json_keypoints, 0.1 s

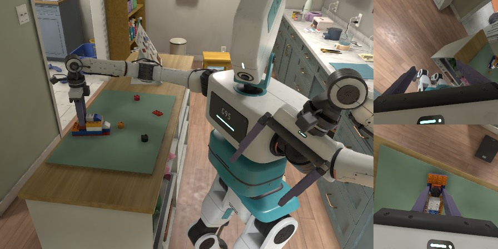R 513 -531 76, 0 1 -100, -35 -94 -1, 41. L 250 285 322, 35 -25 -90, 40 -83 39, 128. Base. Camera 637 645 770, -40 -74 -53, -89 45 4
{"right": {"points": [513.6, -532.1, 195.6, 523.9, -502.6, 75.9, 502.9, -559.5, 75.4]}, "left": {"points": [208.0, 315.4, 430.1, 279.7, 223.5, 350.7, 220.2, 346.2, 293.0]}, "base": [0.0, 0.0, 0.000]}

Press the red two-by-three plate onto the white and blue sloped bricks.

{"right": {"points": [513.5, -531.2, 206.6, 523.9, -501.6, 86.9, 502.8, -558.5, 86.4]}, "left": {"points": [208.0, 315.4, 429.9, 279.6, 223.5, 350.5, 220.2, 346.2, 292.9]}}
